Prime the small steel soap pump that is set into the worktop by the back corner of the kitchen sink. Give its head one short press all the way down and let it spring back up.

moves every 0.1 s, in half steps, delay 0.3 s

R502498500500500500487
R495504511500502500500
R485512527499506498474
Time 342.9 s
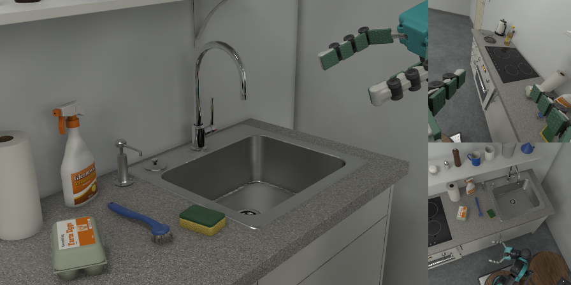C521 R539543415411540477471489595116

R474522547499508498500
R464530563497512495472
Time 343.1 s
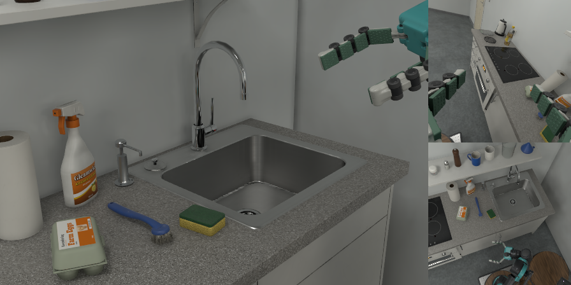C521 R539543415411540478471489595116

R456536578498516493500
R451542587498518493486
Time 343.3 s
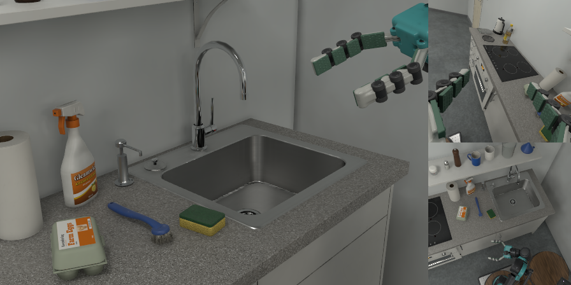C521 R537545419411541479473490596100

R450544593498518493500
R448544594498520493479
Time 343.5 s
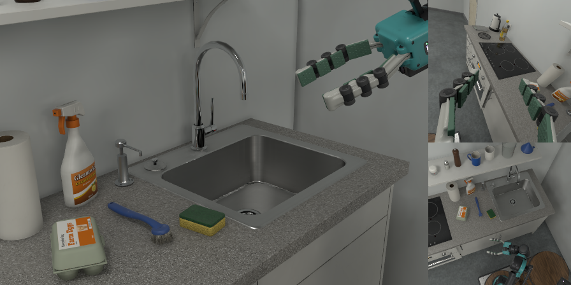C521 R532549426411542483477491597078

R450544595498520493500
R450542595498520493479
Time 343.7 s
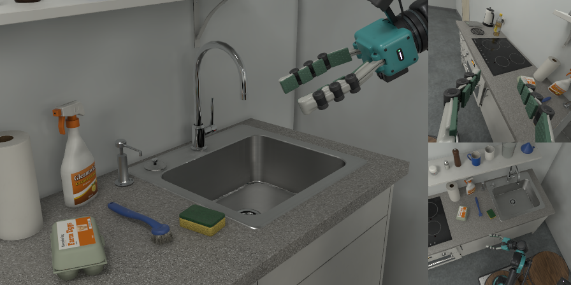C521 R527554436411544487483493598068

R450542595498520493500
R450542595498520493480
